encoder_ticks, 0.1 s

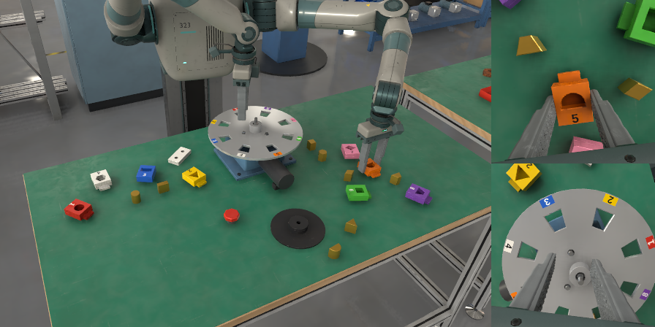R joints 132 3 -118 116 -56 54 25, 425 57 1007, 0 0 -100, -92 39 0, 51. L joints 103 58 -121 97 -85 70 -136, 596 433 843, 0 -1 -100, 16 -99 1, 48. Torso joints 659. Base. Camera 1550 -297 1717, -75 25 -61, 29 96 2
3552,2076,701,3373,1408,2657,2327,51,3225,2713,674,3148,1083,2845,505,48,659,0,0,2048

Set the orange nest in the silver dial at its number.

3522,2187,688,3459,1322,2683,2106,64,3242,2716,678,3155,1089,2863,509,38,659,0,0,2048
